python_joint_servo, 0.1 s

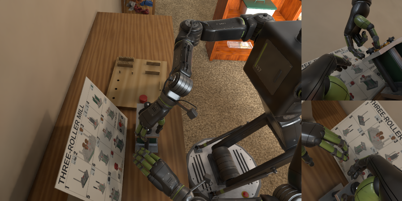R joints 90 0 -93 73 59 -66 59, 562 122 158, 0 -1 -100, 94 34 0, 41, tips 16 19 124, 24 74 125, 6 74 125, -10 40 66, -21 39 59. L joints 28 41 -26 74 138 -45 -87, 581 208 106, 44 -67 -60, -42 43 -80, 96, tips 15 12 123, 21 -106 124, 4 -106 125, -13 -107 122, -28 -104 102. Torso joints 432. Base. Camera 668 555 839, -14 -65 -74, -99 16 5
right.servo_j([1.566, 0.008, -1.615, 1.269, 1.030, -1.160, 1.038])
right.gripper.move(0.041)
right.move_thumb(0.016, 0.019, 0.124)
right.move_index(0.024, 0.074, 0.125)
right.move_middle(0.006, 0.074, 0.125)
right.move_ring(-0.010, 0.040, 0.066)
right.move_little(-0.021, 0.039, 0.059)
left.servo_j([0.482, 0.710, -0.453, 1.300, 2.407, -0.780, -1.519])
left.gripper.move(0.096)
left.move_thumb(0.015, 0.012, 0.123)
left.move_index(0.021, -0.106, 0.124)
left.move_middle(0.004, -0.106, 0.125)
left.move_ring(-0.013, -0.107, 0.122)
left.move_little(-0.028, -0.104, 0.102)
torso.move(0.432)
base.move(0.000, 0.000, 0.000)

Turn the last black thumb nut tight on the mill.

right.servo_j([1.570, 0.084, -1.622, 1.376, 1.019, -1.171, 1.074])
right.gripper.move(0.039)
right.move_thumb(0.016, 0.020, 0.124)
left.servo_j([0.482, 0.708, -0.455, 1.301, 2.405, -0.777, -1.519])
base.move(0.000, 0.000, 0.001)
